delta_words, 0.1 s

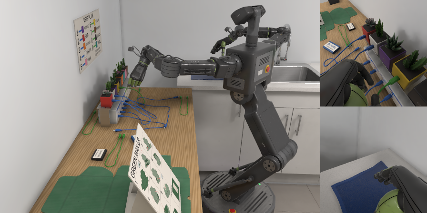R 416 565 2189, -36 91 -22, -52 0 86, 96, tips 15 -12 123, 21 106 124, 4 106 125, -13 107 122, -28 104 102. L -179 611 1652, -39 88 26, 24 -17 96, 9, tips 18 -30 107, 18 -64 108, 6 -43 74, -10 -40 66, -22 -40 59. Base. Camera 764, 0 41 91, 100 1 0

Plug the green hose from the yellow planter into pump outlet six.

R right 0 tipaway 0t500500500i500500500 L right 41 down 3 near 3 tipnear 4 cw 12 tipleft 1 open 1t500500500i500499500m500500501r500500500l500500499 B500500500
